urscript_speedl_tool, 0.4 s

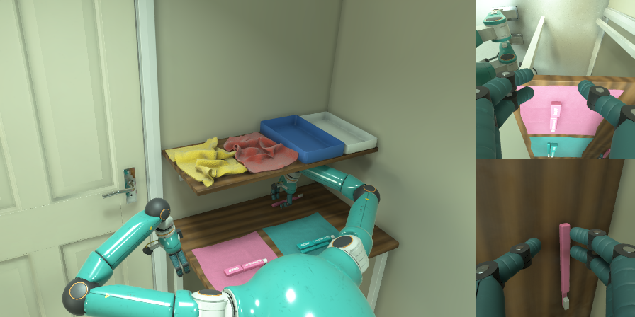R 215 1026 1609, -22 93 28, -52 -36 78, 32, tips 0 -25 146, 12 24 147, -12 24 146. L -154 947 1092, 22 97 14, -47 -2 88, 49, tips 0 34 145, 12 -32 147, -12 -32 147. Base. Camera 1069, 2 46 89, 100 -4 0

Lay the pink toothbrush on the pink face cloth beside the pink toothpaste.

speedl(in_tool([-0.023, 0.015, 0.006, -0.01, -0.02, -0.01]), a=5) # right
rq_move(191) # right
set_thumb([0.000, 0.000, 0.000]) # right
set_index([0.000, 0.000, 0.000]) # right
set_middle([0.000, 0.000, 0.000]) # right
speedl(in_tool([0.000, 0.000, 0.000, 0.00, 0.00, 0.00]), a=5) # left
rq_move(155) # left
set_thumb([0.000, 0.000, 0.000]) # left
set_index([0.000, 0.000, 0.000]) # left
set_middle([0.000, 0.000, 0.000]) # left
set_base([0.000, 0.000, 0.000])
